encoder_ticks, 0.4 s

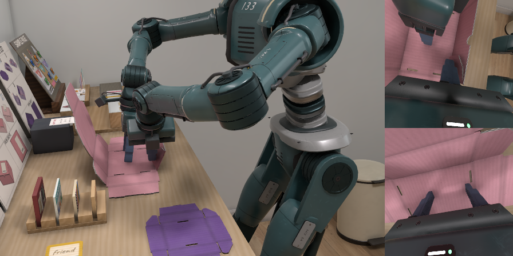R joints 83 18 -104 98 -110 74 -96, 445 -20 16, 18 1 -98, 2 -100 0, 76. L joints 68 49 -89 115 -95 53 -29, 384 72 35, 0 -53 -85, -100 1 -1, 0. Torso joints 414. Base. Camera 441 1186 451, -14 -94 -30, -99 16 -5
2997,2250,865,3163,802,2886,956,76,2820,2602,1041,3355,968,2656,1716,0,414,0,0,2048

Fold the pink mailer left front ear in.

2986,2254,860,3158,795,2873,956,76,2834,2630,1066,3247,1072,2664,1564,0,414,0,0,2048
